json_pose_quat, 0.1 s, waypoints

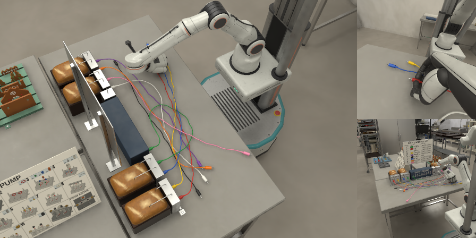R 537 -195 0, -4 -44 -90, -100 10 -1, 0, tips 25 52 154, 26 79 155, 9 62 99, -14 57 88, -30 57 79. Base. Camera 1111 931 1583, -29 -42 -86, -86 51 4
{"arm": {"position": [0.537, -0.195, 0.000], "rotation": [0.165, 0.653, -0.723, 0.153], "gripper": 0.000, "thumb": [0.025, 0.052, 0.154], "index": [0.026, 0.079, 0.155], "middle": [0.009, 0.062, 0.099], "ring": [-0.014, 0.057, 0.088], "little": [-0.030, 0.057, 0.079]}, "base": [0.000, 0.000, 0.000]}

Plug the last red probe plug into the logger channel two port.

{"arm": {"position": [0.541, -0.185, 0.037], "thumb": [0.026, 0.059, 0.151], "index": [0.028, 0.072, 0.153], "middle": [0.009, 0.062, 0.093], "ring": [-0.014, 0.058, 0.083], "little": [-0.030, 0.058, 0.075]}, "base": [0.000, -0.001, 0.000]}
